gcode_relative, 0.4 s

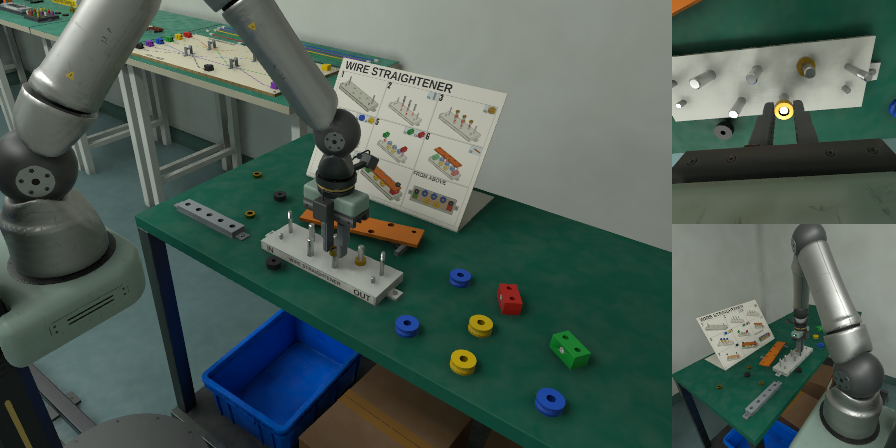R 385 -302 65, 0 0 -100, 1 -100 0, 21. Base. Camera -240 -802 627, 66 53 -54, 63 -78 1

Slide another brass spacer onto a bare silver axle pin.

G91 G1 X0.1 Y0.2 Z-25.1 A0.0 B0.0 C0.0 S0.0
